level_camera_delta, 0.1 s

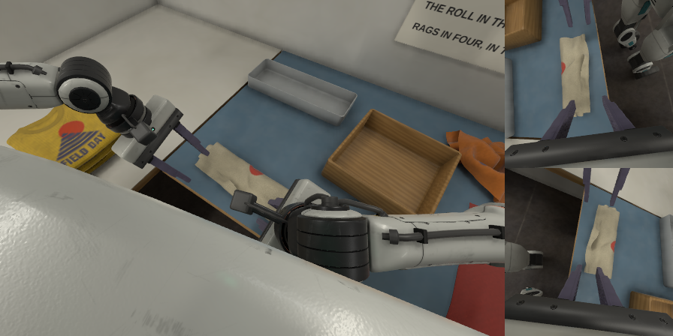R 34 445 166, -16 88 44, 54 -30 79, 35. L -139 449 291, 38 92 8, -54 29 -79, 65. Base. Head 22 58. Camera 509, 0 85 53, 100 0 0

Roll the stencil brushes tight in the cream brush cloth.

R518488500498498510500 L510491504492502500504 B500500500
